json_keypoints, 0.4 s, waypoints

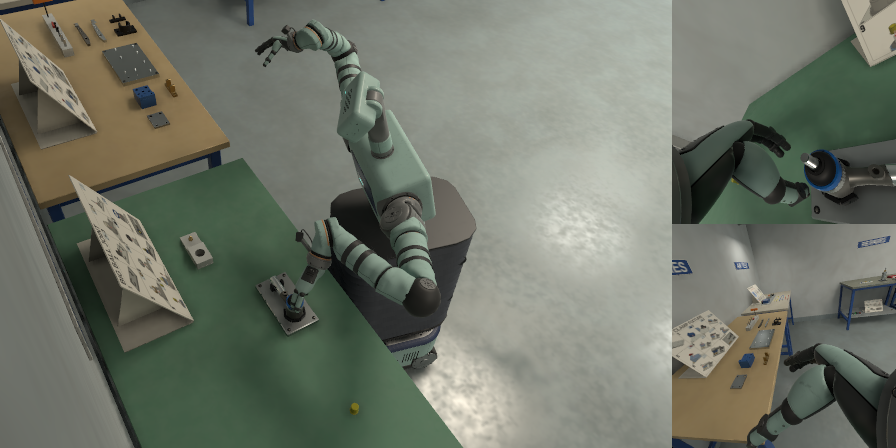R 359 -460 1147, 78 9 -62, 1 -99 -13, 81, tips 13 -10 103, 18 89 104, 3 90 105. L 438 343 927, 6 1 -100, -65 -76 -4, 45, tips 13 -10 104, 20 -68 105, 5 -68 105. Base. Camera 717 1206 2235, -25 -62 -74, -95 30 8
{"right": {"points": [265.1, -470.7, 1221.5, 358.2, -410.2, 1153.7, 359.4, -510.0, 1141.0], "thumb": [12.6, -10.3, 103.3], "index": [17.8, 89.0, 104.3], "middle": [3.4, 89.6, 105.3]}, "left": {"points": [431.0, 341.9, 1047.0, 416.6, 317.7, 925.9, 459.1, 367.5, 928.6], "thumb": [13.0, -9.7, 104.2], "index": [19.8, -67.9, 105.4], "middle": [5.4, -67.7, 105.0]}, "base": [0.0, 0.0, 0.000]}

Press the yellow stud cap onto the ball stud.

{"right": {"points": [264.1, -470.2, 1221.9, 357.2, -409.8, 1154.0, 358.4, -509.6, 1141.4]}, "left": {"points": [388.4, 446.8, 1049.5, 402.2, 430.6, 928.4, 422.0, 479.9, 936.0], "thumb": [13.0, -16.2, 104.2], "index": [19.8, -61.9, 105.4], "middle": [5.4, -61.9, 105.0]}}
